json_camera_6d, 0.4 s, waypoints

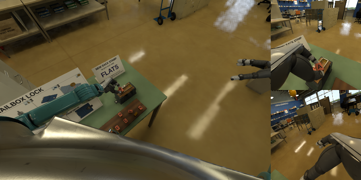R 410 -82 442, -67 -17 72, 64 -63 45, 96, tips 15 -12 123, 21 106 124, 4 106 125. L -97 -5 659, 61 37 70, 11 83 -54, 11, tips 15 -28 124, 15 -64 125, 7 -45 63. Base. Head 16 57. Camera 726, 0 -54 -84
{"right": {"position": [0.410, -0.082, 0.442], "rotation": [-0.377, -0.761, -0.528, 0.636, -0.627, 0.450], "gripper": 0.096, "thumb": [0.015, -0.012, 0.123], "index": [0.021, 0.106, 0.124], "middle": [0.004, 0.106, 0.125]}, "left": {"position": [-0.097, -0.005, 0.659], "rotation": [0.782, -0.409, -0.470, 0.111, 0.833, -0.542], "gripper": 0.011, "thumb": [0.015, -0.028, 0.124], "index": [0.015, -0.064, 0.125], "middle": [0.007, -0.045, 0.063]}, "base": [0.000, 0.000, 0.000], "head": [0.274, 1.001]}

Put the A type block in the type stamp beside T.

{"right": {"position": [0.410, -0.082, 0.442], "rotation": [-0.377, -0.761, -0.527, 0.636, -0.627, 0.450], "gripper": 0.096, "thumb": [0.015, -0.012, 0.123], "index": [0.021, 0.106, 0.124], "middle": [0.004, 0.106, 0.125]}, "left": {"position": [-0.082, -0.028, 0.706], "rotation": [0.644, -0.716, -0.271, 0.578, 0.687, -0.441], "gripper": 0.000, "thumb": [0.016, -0.041, 0.120], "index": [0.017, -0.052, 0.121], "middle": [0.007, -0.045, 0.063]}, "base": [0.000, 0.000, 0.000], "head": [0.275, 0.999]}
